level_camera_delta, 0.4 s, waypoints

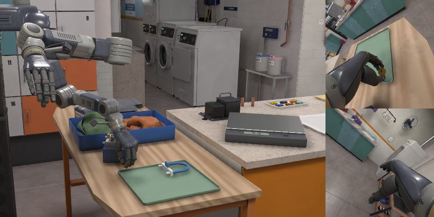R -315 275 1108, 11 94 -32, 41 -34 -85, 96, tips 15 -12 123, 21 106 124, 4 106 125, -13 107 122, -28 104 102. L -147 644 1566, 0 100 0, -73 -1 68, 19, tips 15 -30 124, 25 -64 126, 7 -63 125, -10 -40 60, -21 -40 54. Base. Camera 699, 0 26 97, 100 -1 0

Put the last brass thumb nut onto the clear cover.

R500500501 L517400552497479496485t503486496i498508498m500506498r500498496l500499497 B500499500
